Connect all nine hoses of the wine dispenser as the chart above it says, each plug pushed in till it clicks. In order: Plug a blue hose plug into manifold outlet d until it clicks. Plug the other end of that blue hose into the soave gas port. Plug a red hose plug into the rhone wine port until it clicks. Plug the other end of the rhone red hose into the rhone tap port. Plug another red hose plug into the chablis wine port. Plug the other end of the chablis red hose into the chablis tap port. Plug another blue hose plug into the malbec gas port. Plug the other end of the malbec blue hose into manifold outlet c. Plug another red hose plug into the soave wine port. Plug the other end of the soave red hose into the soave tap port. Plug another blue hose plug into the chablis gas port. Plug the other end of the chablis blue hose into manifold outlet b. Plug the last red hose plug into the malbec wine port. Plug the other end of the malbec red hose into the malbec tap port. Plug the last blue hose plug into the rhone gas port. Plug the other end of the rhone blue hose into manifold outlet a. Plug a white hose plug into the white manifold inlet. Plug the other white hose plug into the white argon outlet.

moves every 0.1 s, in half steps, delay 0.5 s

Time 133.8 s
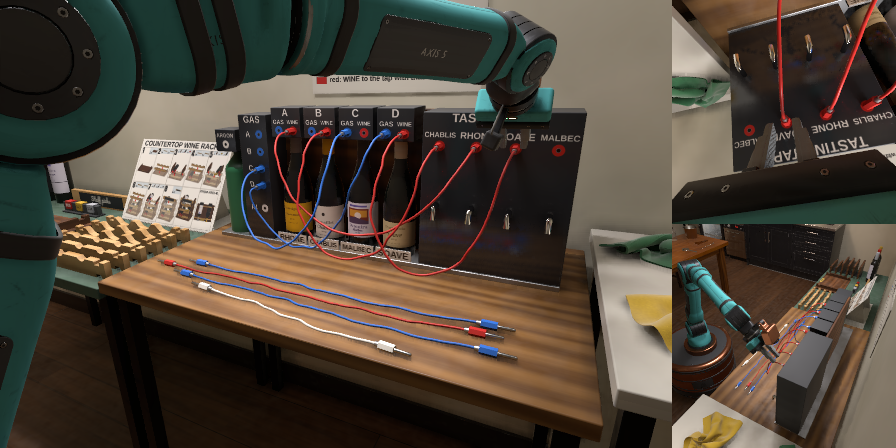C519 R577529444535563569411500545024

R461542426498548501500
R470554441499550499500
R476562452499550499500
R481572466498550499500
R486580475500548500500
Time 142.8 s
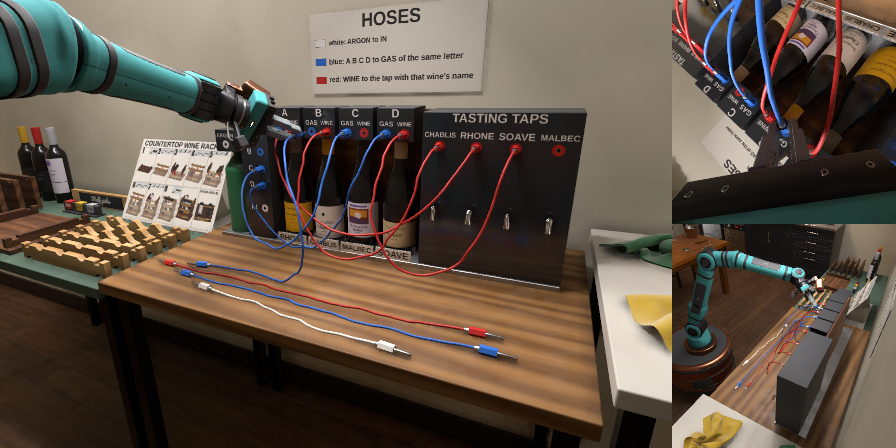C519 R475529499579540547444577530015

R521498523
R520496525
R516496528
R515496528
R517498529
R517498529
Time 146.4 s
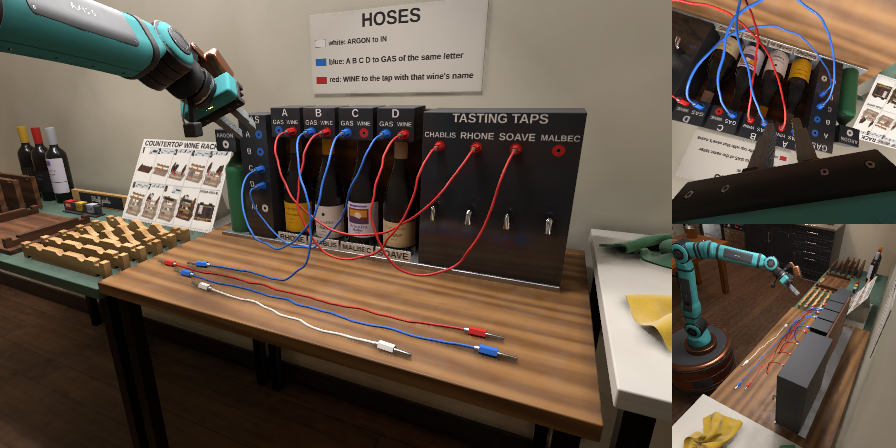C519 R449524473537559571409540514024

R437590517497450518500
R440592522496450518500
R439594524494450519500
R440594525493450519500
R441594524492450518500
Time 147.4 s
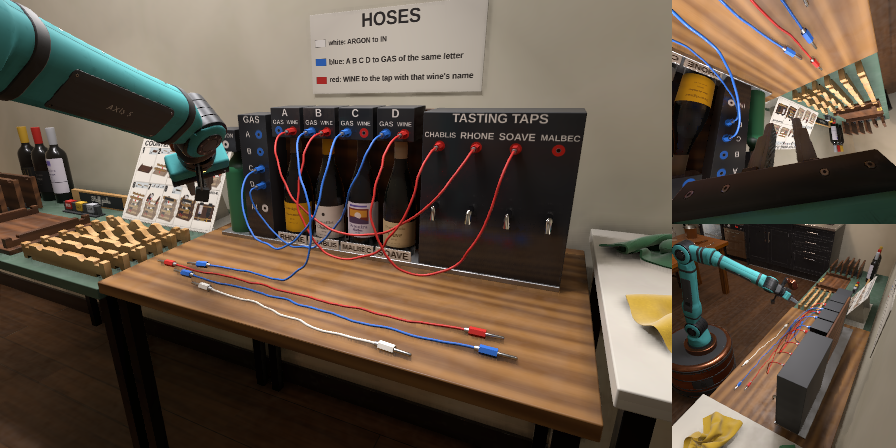C519 R421555475470564571414515451024

R486596538493448507500
R502590542495448504500
R514584541498452501500
R516568535498460501500
R515552526500470500500
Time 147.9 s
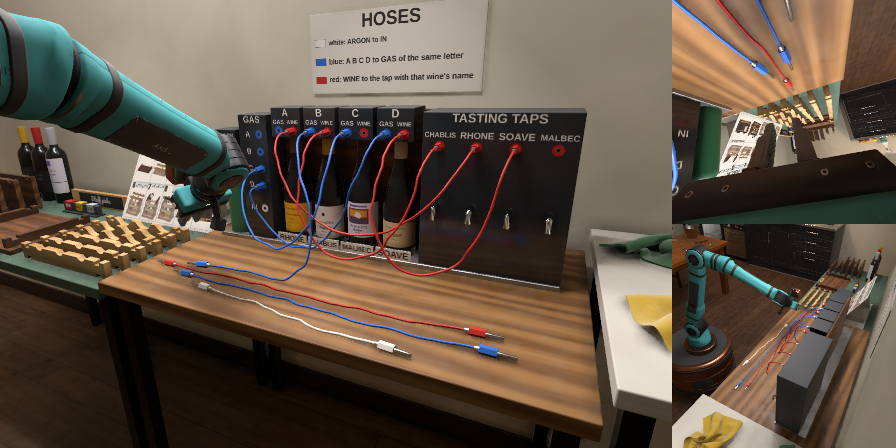C519 R411575480443564551435503424024

R510532518501478502500
R508520510
R504508505500492500500
hold
hold
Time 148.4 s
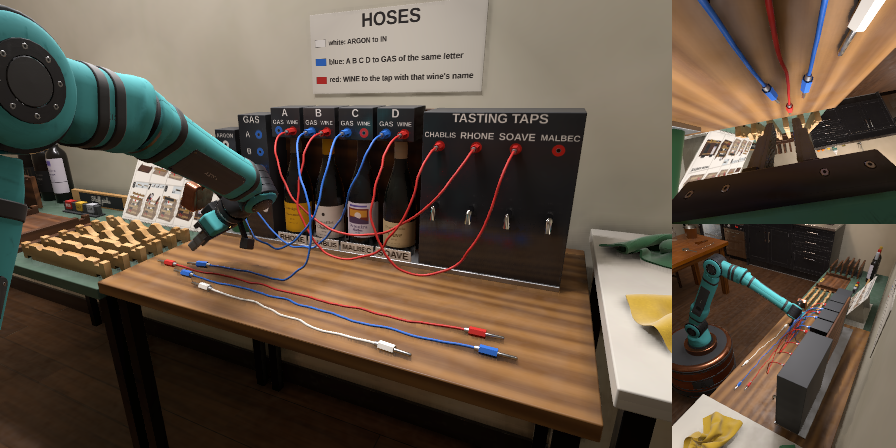C519 R412593489428564527465500406024

hold
hold
hold
R499512498
R499526498
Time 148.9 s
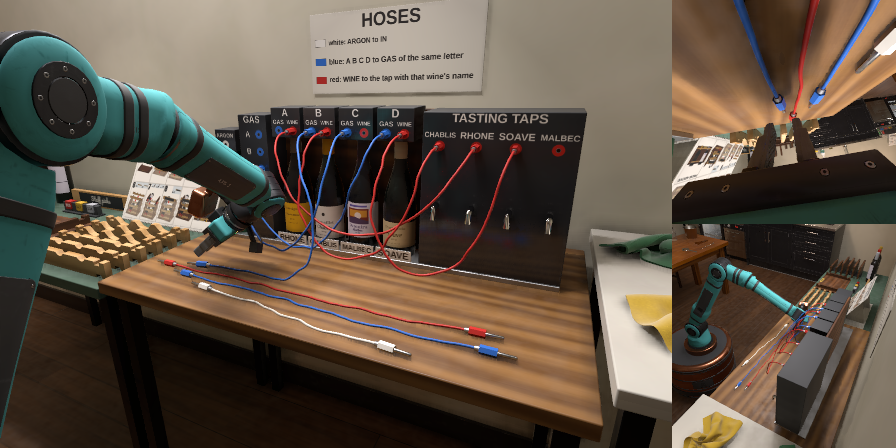C519 R412596490427564522471500404024

R499538498
R500538500
R499532498
R499524498
R501514498
R501506498
hold
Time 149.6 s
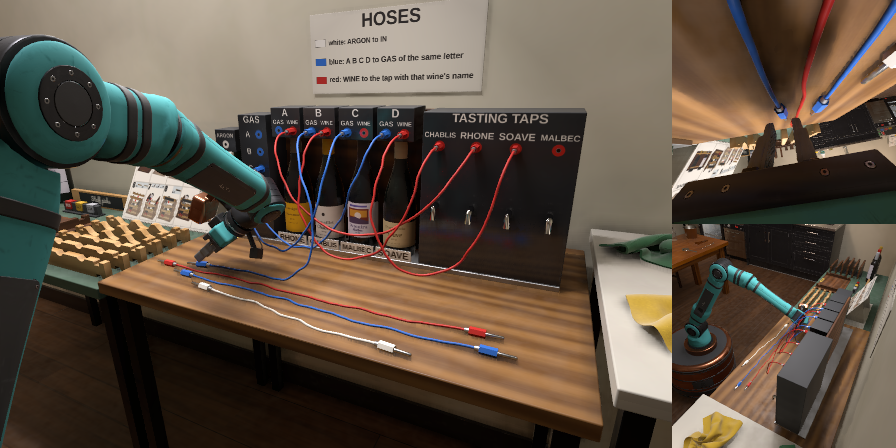C519 R412601490427564522471500404024

R501498498500500500476
hold
hold
hold
R499492498
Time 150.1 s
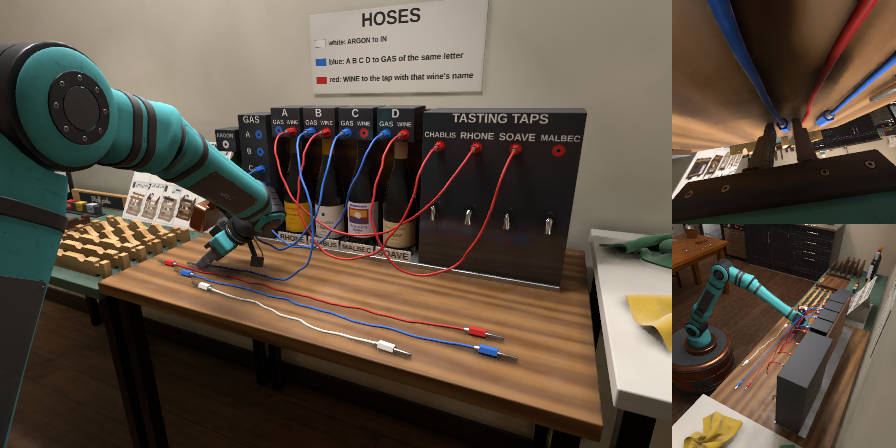C519 R412604490427564522471500404024

R499468496500502500500
R498440492500508500500
R492422481500520500500
R486420469502534499500
R480428460503544501500
R480436456503550501500
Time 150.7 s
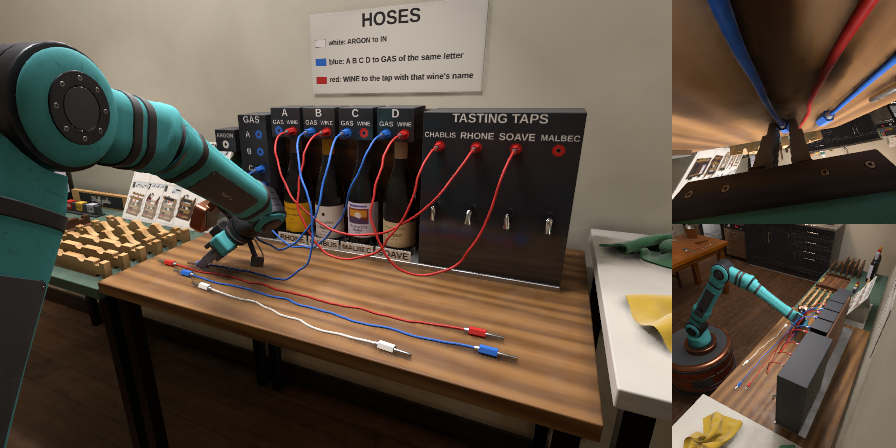C519 R412604490427564522471500404015

R486438462500552500500
R496434472500552500500
R506426487500552500500
R516420498500552500500
R524416505500552500500
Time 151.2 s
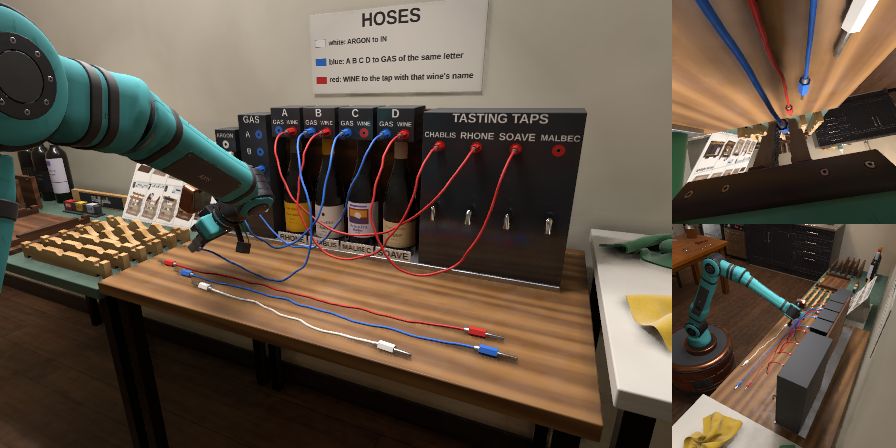C519 R410591486432564535454500411015

R529412511501552499500
R530410511501552498500
R529408511501552498500
R530408511501552498500
R530410511501552498500
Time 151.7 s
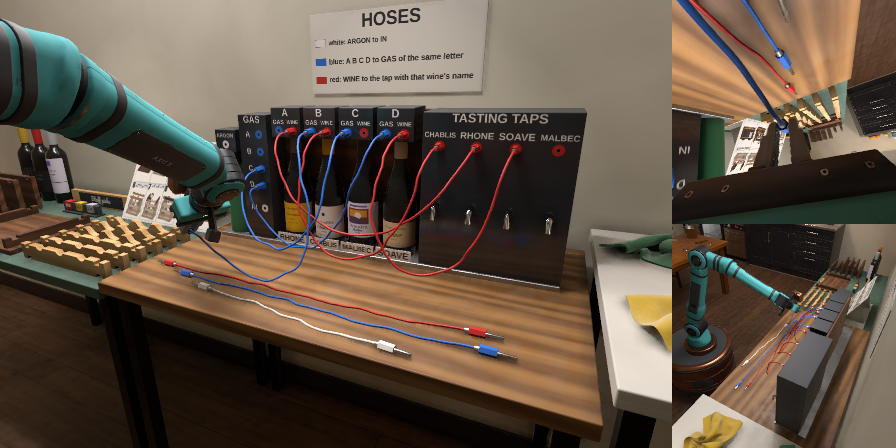C519 R411576482451564559423499436015

R529410512501552498500
R529412514502552501500
R534418521502552501500
R537428529502550500500
R541442543502550498500
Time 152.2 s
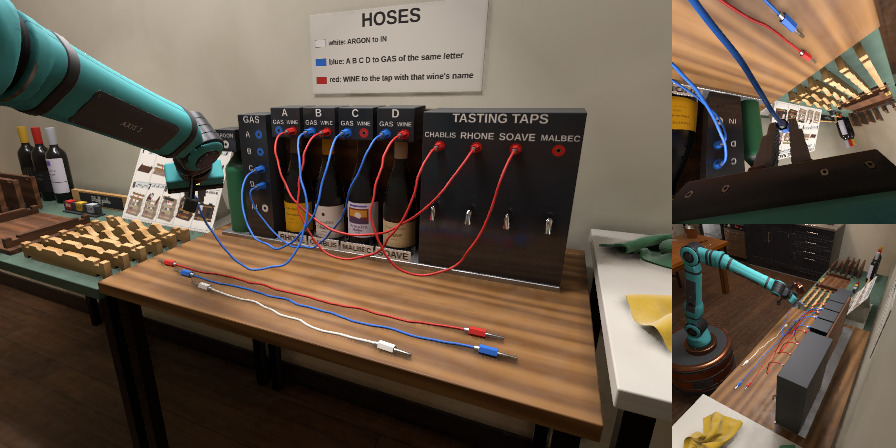C519 R416560485472565571407499464015

R546456556502548498500
R550470571502548498500
R556484583502546500500
R561500594502544500500
R561508597502542500500
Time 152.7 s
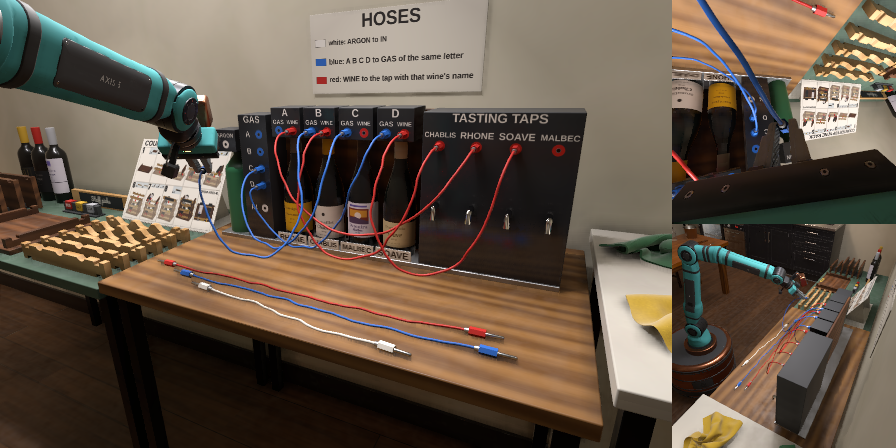C519 R423543490501564576400499502015

R552512585502534499500
R541512568504528499500
R530508546504518498500
R519504529502512499500
hold
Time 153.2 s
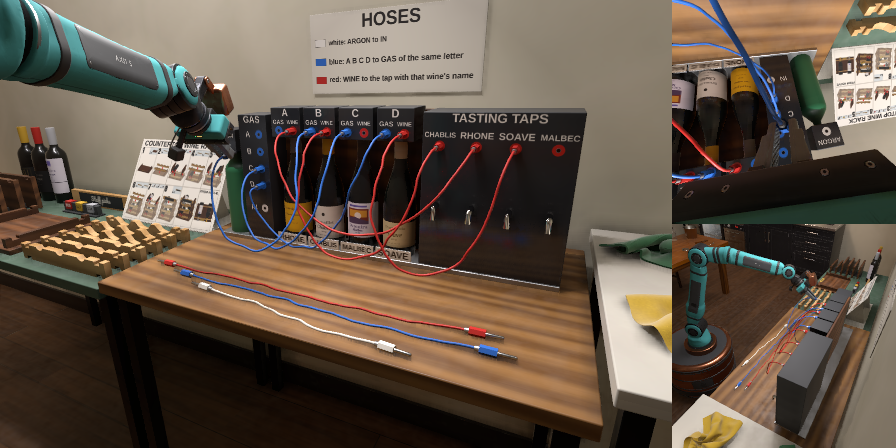C519 R433540505523564573405499530015

R504498504
hold
hold
R504498507501502497500
R509498518
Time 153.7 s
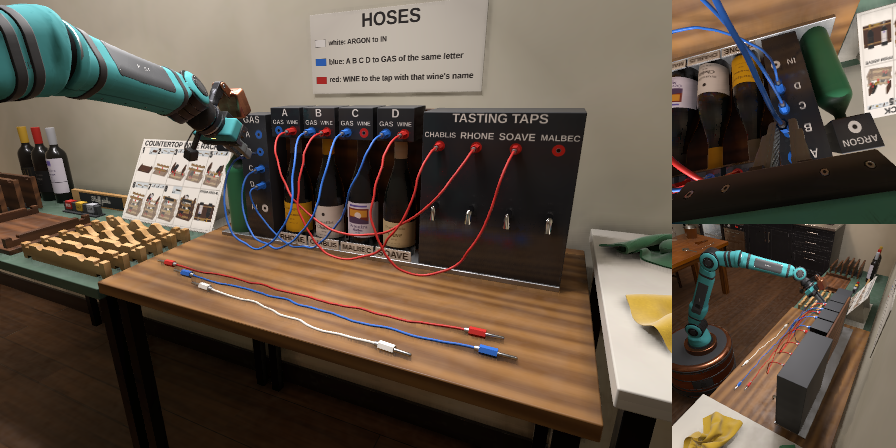C519 R440542517535563569411499545015

R513498525
R515498528502502499500
R516496526
R517496527
R517498527
R518496529
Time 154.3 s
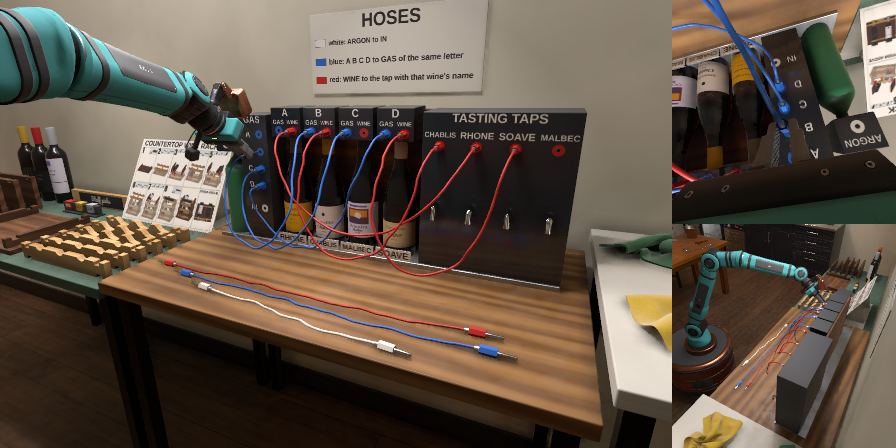C519 R441543519536563569411500546015

R520498533
R520498533
R515500524
R506498508
R503498501
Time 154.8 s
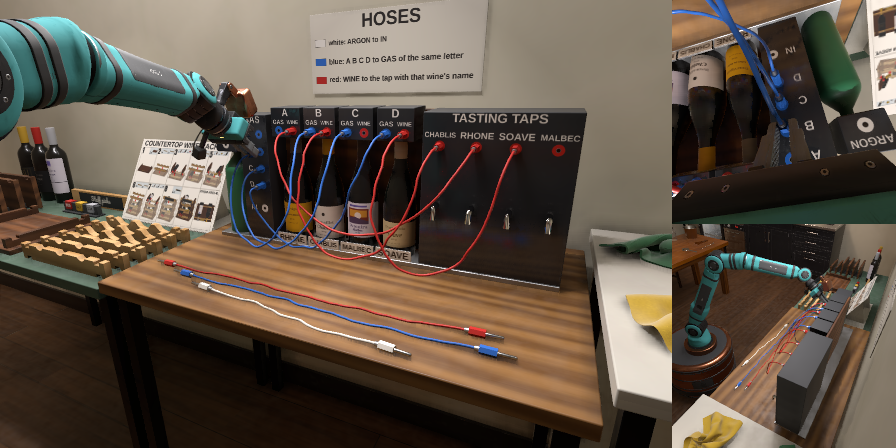C519 R443543525537563569412500547015

hold
hold
hold
hold
hold
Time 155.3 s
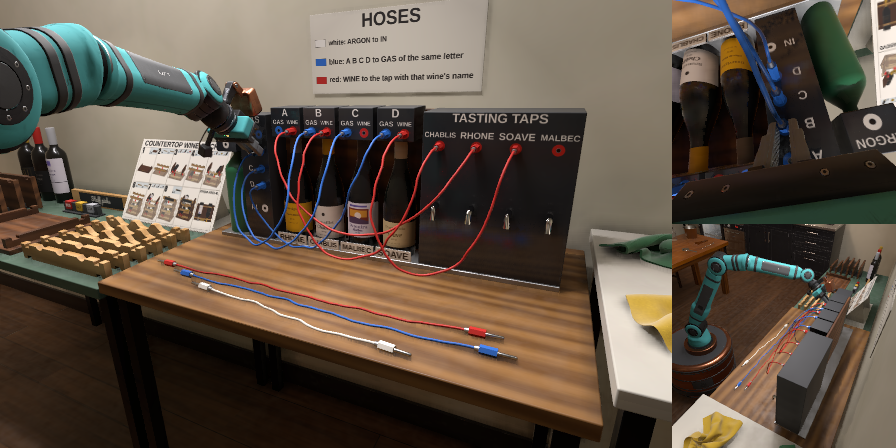C519 R445543528537563568412500547015

hold
R503498501
R502498499502500499510
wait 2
R501494493
R500494491
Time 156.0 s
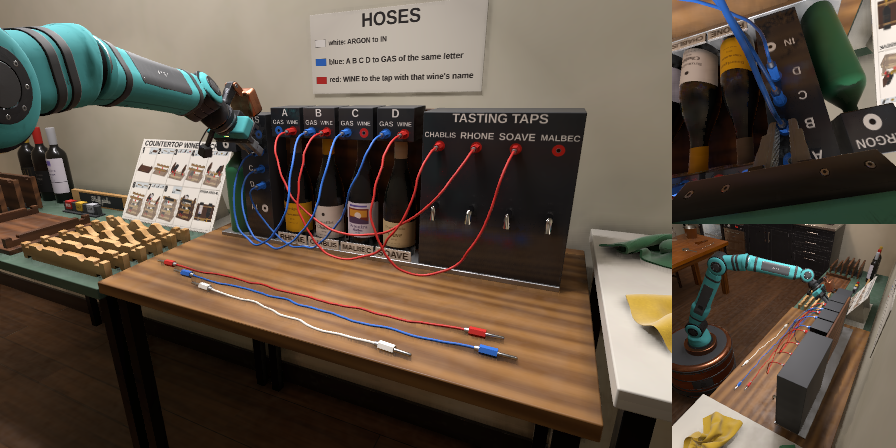C519 R445543528537563569412500547015

R492490477
R481482456
R464470428498498501500
R452462406496496502500
R439460390496492502500
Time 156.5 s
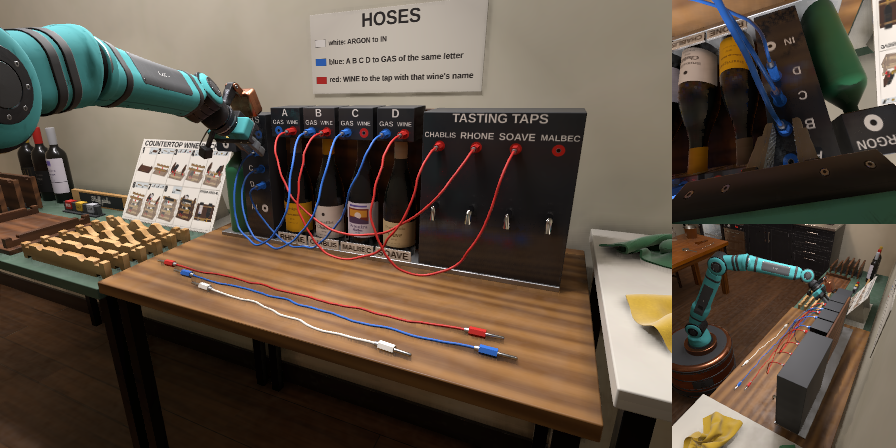C519 R445543528537562569412500547025

R432464382496488502500
R422476383496480502500
R416490387496470502500
R412506399498460501500
R415518414498456501500
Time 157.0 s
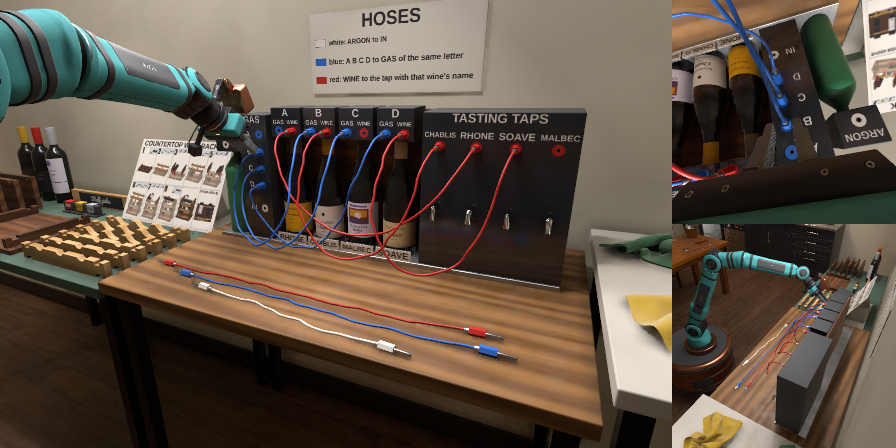C519 R441540519536562569411500546025

R422528432498452501500
R426538448499452502500
R433546461500450502500
R438554472500450502500
R445558486500450502500
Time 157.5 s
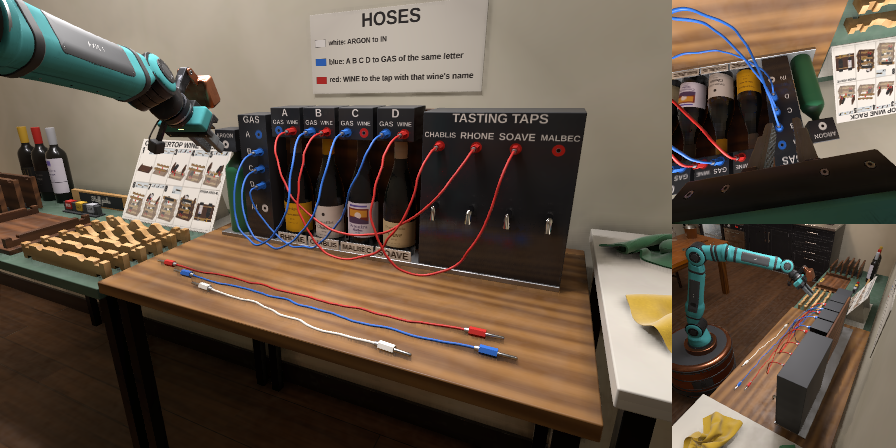C519 R423536495523564573404501529025

R450564496500450502500
R456570505500450502500
R456574508500450500500
R459576512500450500500
R459576513500450500500
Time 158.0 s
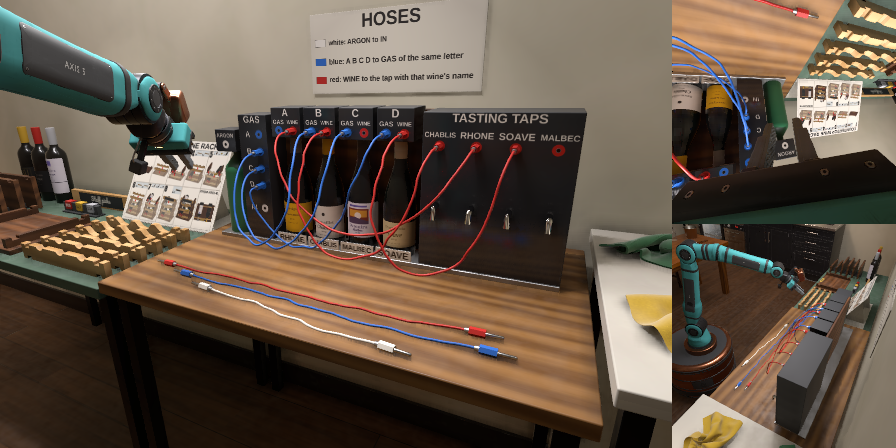C519 R410544486500564577400501500025

R459576513501450503500
R459576513501450503500
R464576513501450503500
R470578514499450502500
R478582514499450502500
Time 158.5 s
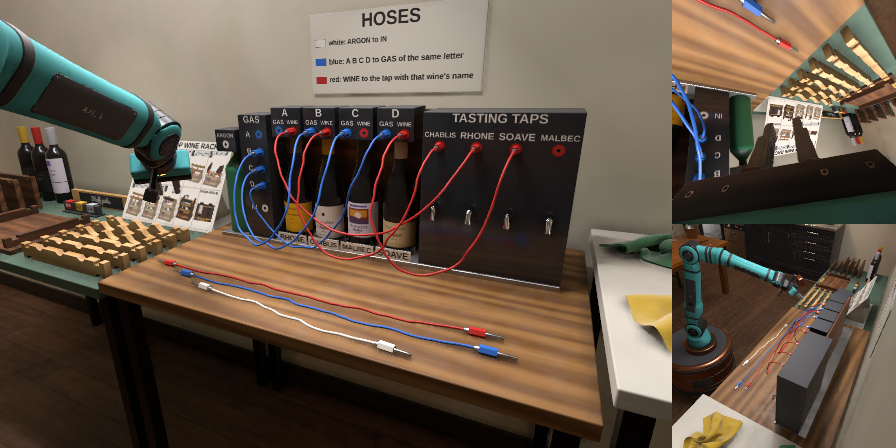C519 R400558486475565572406501466025

R487584515500450500500
R496584513500452500500
R502578514500456500500
R506564511500464503500
R506548508500474503500
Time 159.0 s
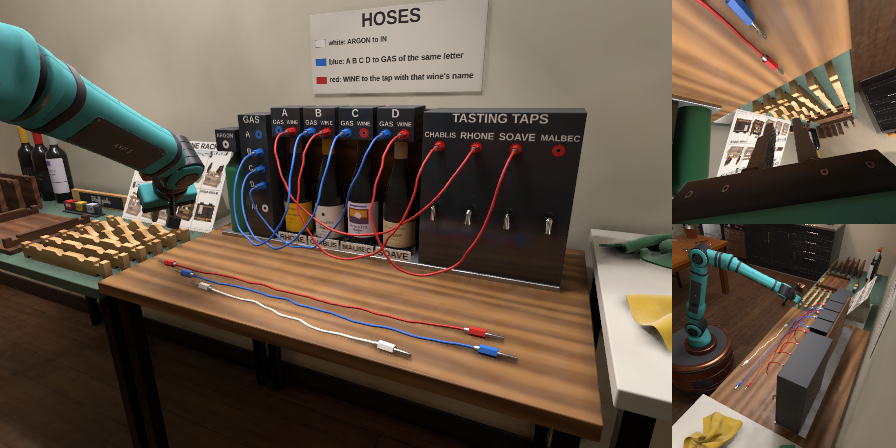C519 R392574489451565559423500436025

R505530504499482503500
R503518501500488500500
hold
hold
hold
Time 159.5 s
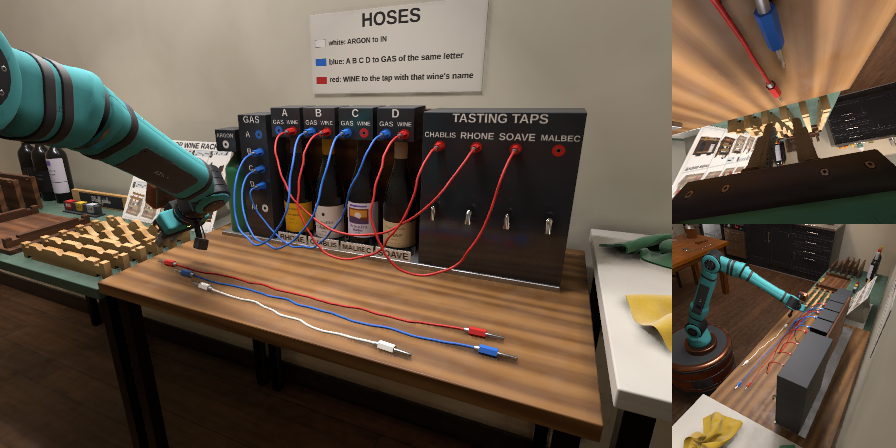C519 R391592493434565539449500414025

hold
hold
R500512500
R498526501500502500500
R498536501
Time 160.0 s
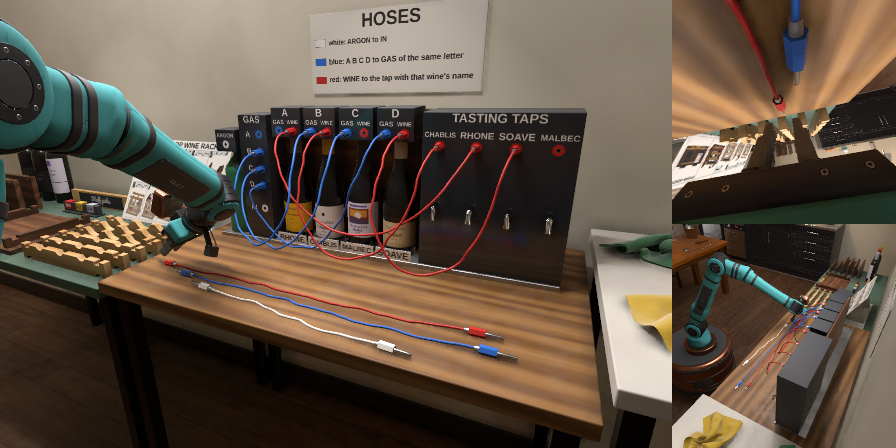C519 R391596493432564534455500411025

R499536498
R501530497
R501524497
R502514499
hold
hold
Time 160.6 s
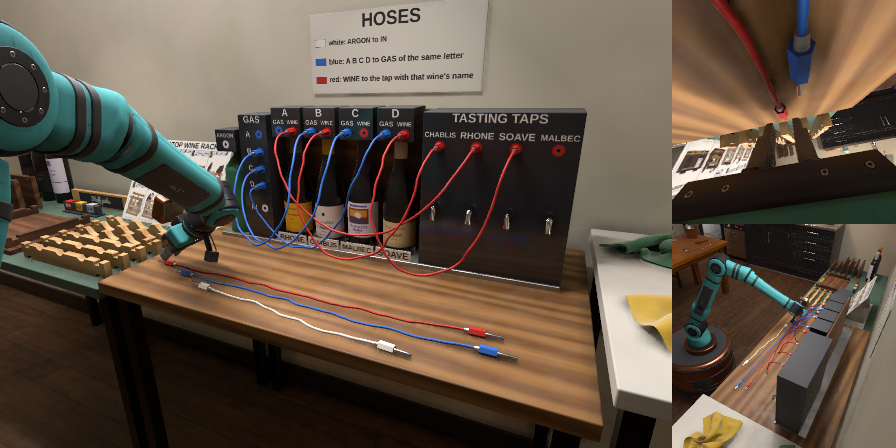C519 R391601494432565535454500411025

hold
R499498498501500502476
hold
hold
R501498497500500500500
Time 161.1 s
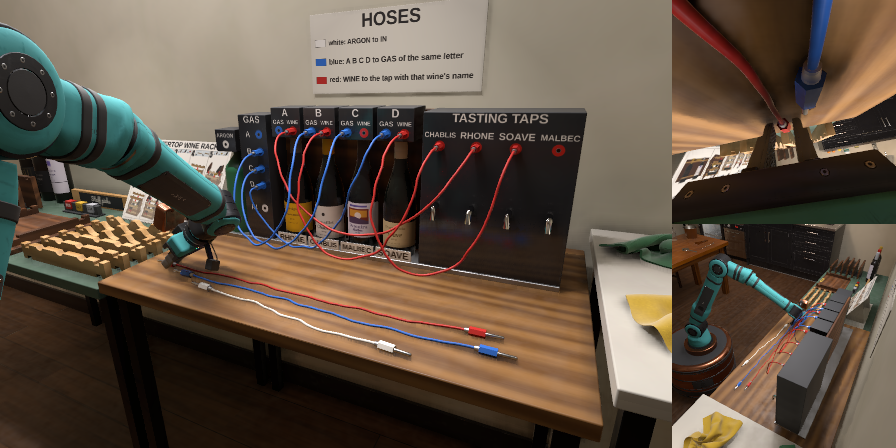C519 R391604494432565535454500411025

R501482497
R500452496500504500500
R499428494498512501500
R496416488495526503500
R496422484491538505500
R498428480491546508500
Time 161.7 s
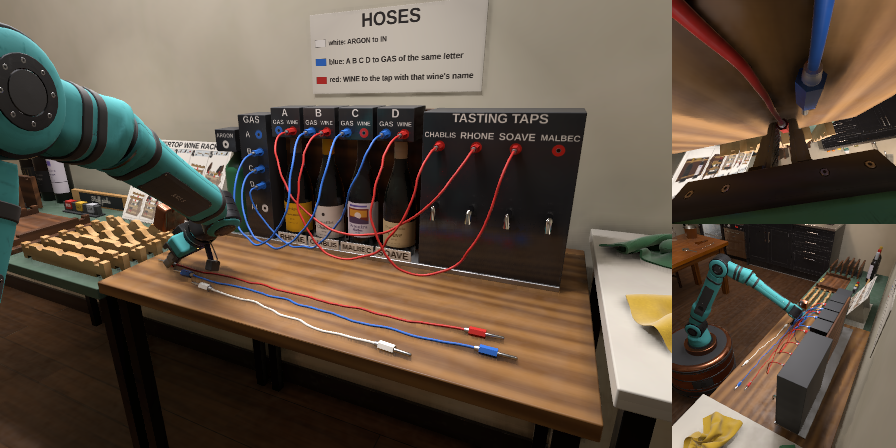C519 R391604494432564535454500411015

R515430476489548509500
R540428470489548511500
R570422465488544513500
R596418460487540516500
R613416458487536518500
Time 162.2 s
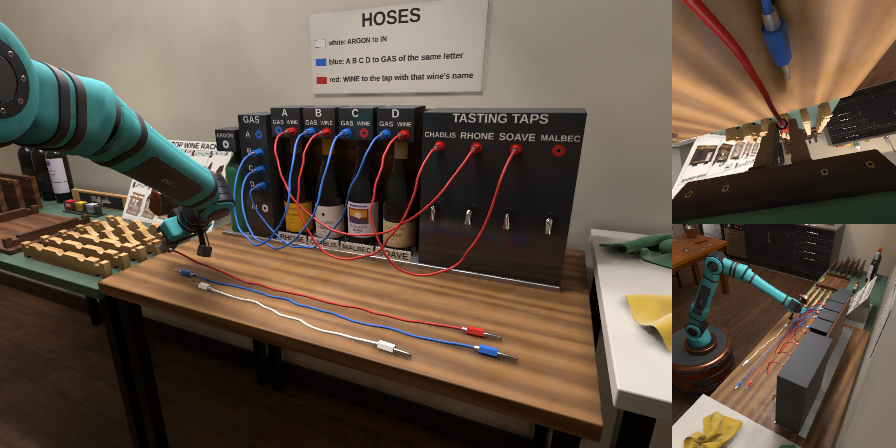C519 R390593492435564541444497417015

R619416458488534519500
R622416459489534519500
R621416458490534520500
R622416456489534519500
R621416456490534520500
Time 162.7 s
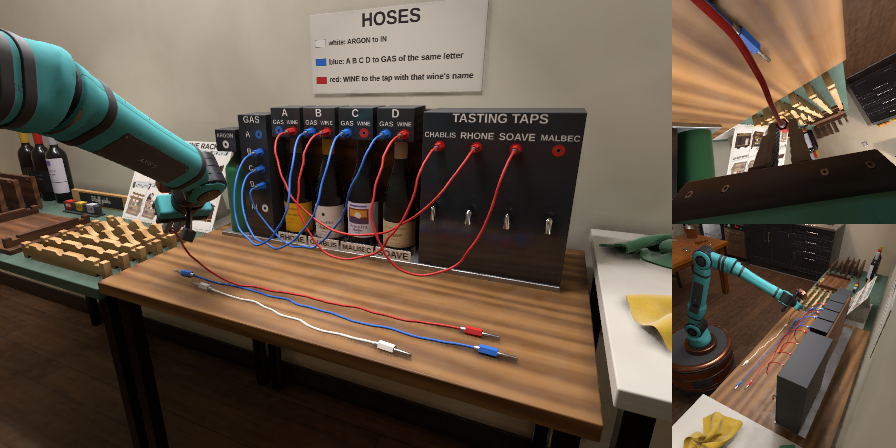C519 R399579487445563555422485439015

R621416456491534520500
R622416458494534521500
R622416457495534521500
R622416458496534522500
R621418457497534522500
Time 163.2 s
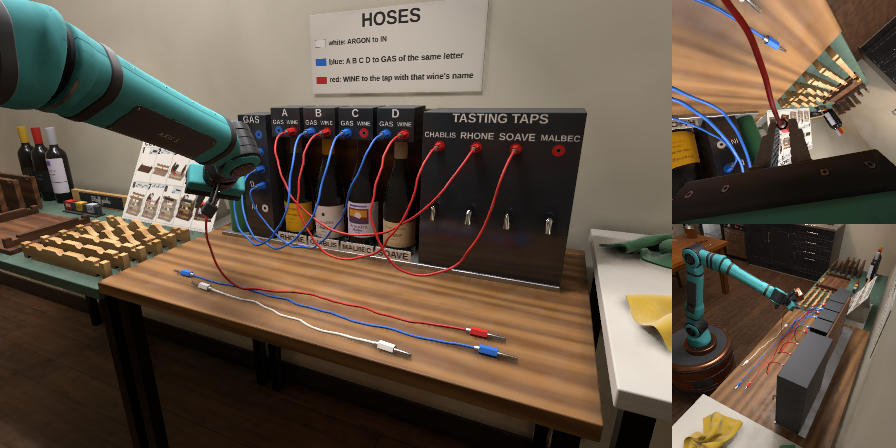C519 R426560478451561563413468463015

R622416456498534522500
R623418460499534522500
R625422467500536522500
R627432485501538522500
R626444505502540524500
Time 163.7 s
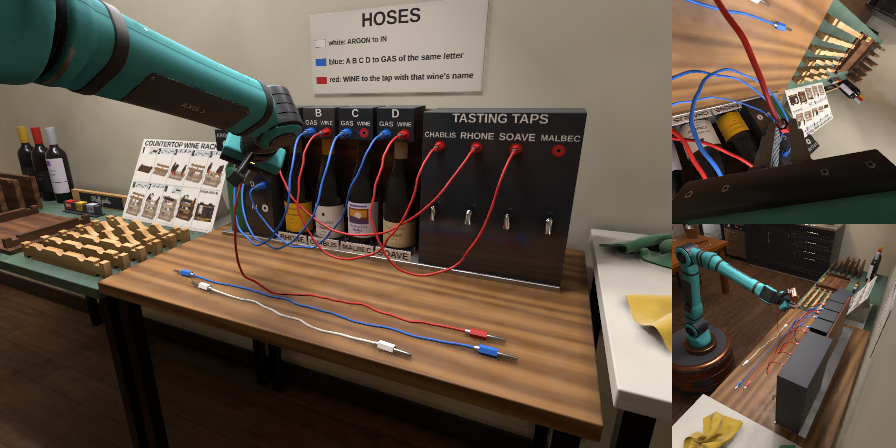C519 R448546470457557570413454484015

R620462529505540524500
R614480549507540521500
R605494565507538519500
R596506579508536519500
R579512579509532516500
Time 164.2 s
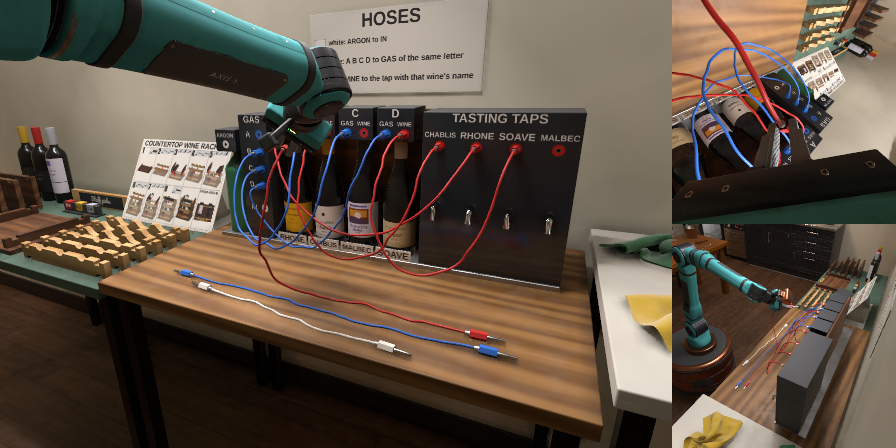C519 R473530463467552579420441505015

R562514570508526512500
R544512552507520508500
R528506536504514505500
R516504521
hold
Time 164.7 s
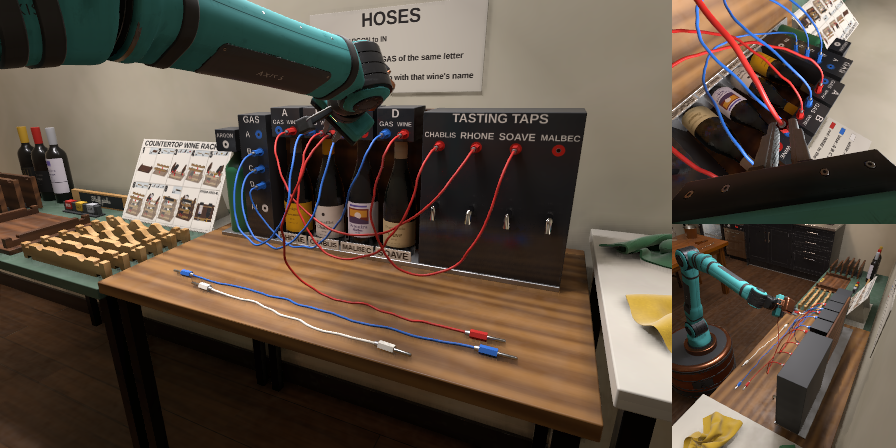C519 R497526472481545587434429522015

hold
hold
hold
hold
hold
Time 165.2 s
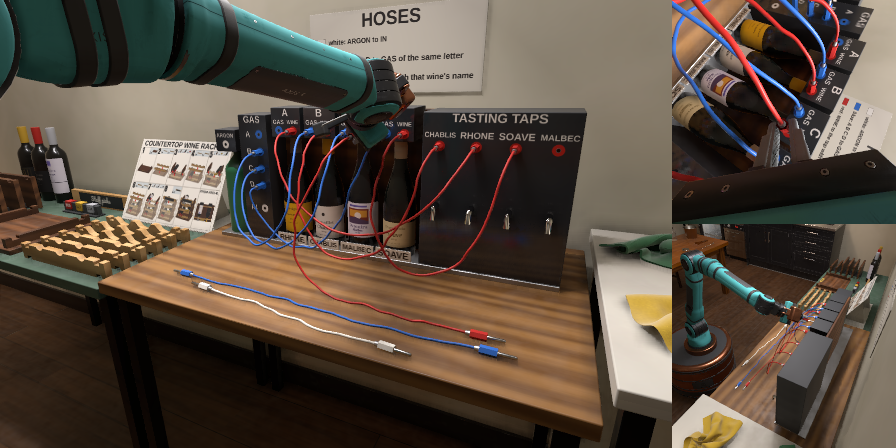C519 R507528483491540591442424528015

R494496501
hold
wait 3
R501498506500504500500
R504498513500508500500
R509498522
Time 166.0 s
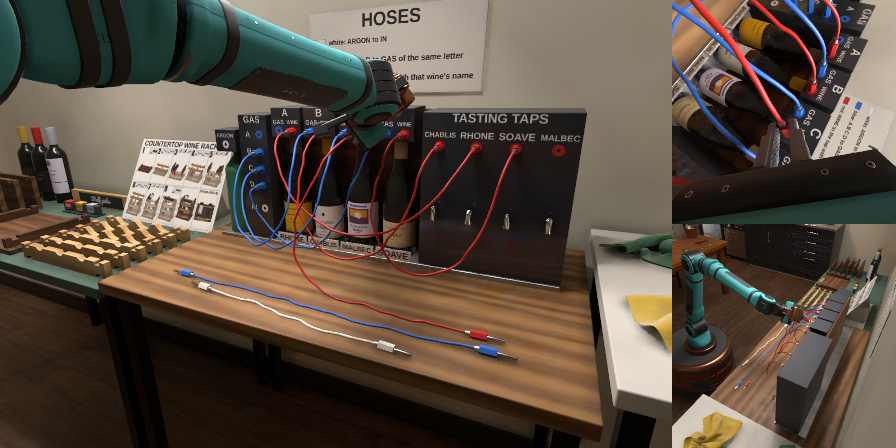C519 R506528484491540591442423528015

R511498526
R513498529
R514498531
R514498531
R516496530
R516498534
R517498532
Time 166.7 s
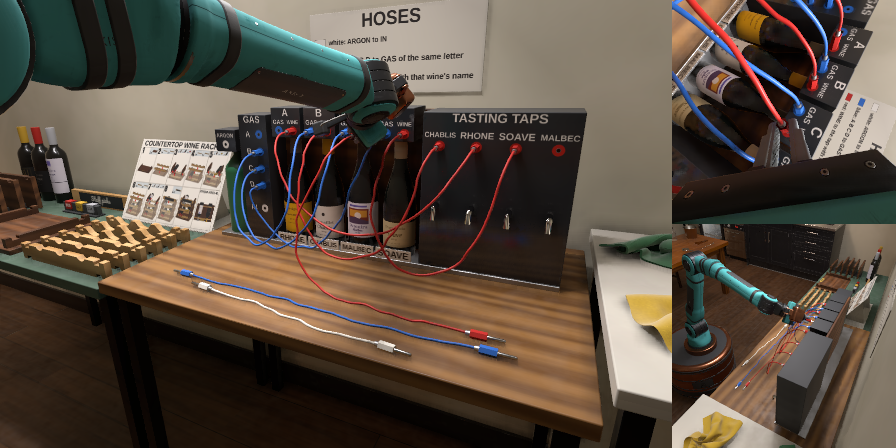C519 R508528487494541591443424530015

R511498524
R502498508
hold
hold
R499498503
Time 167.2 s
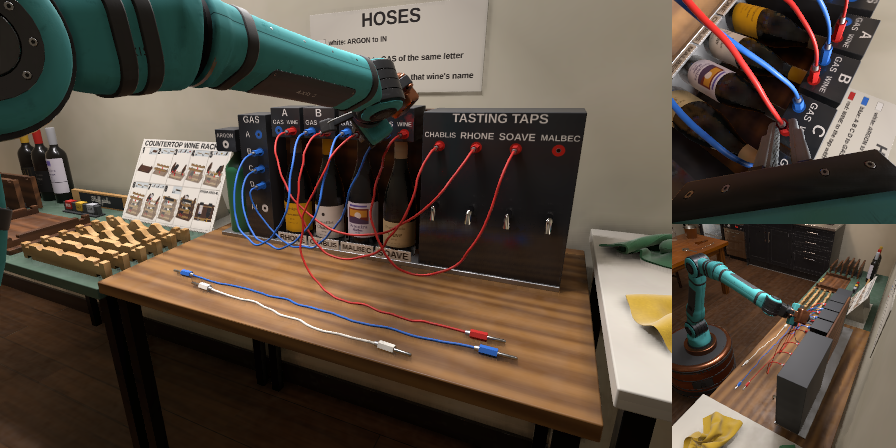C519 R510528492493541591443424530015

hold
hold
R498498501
R497498499502502499510
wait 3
R496494493
R488490477496500493500
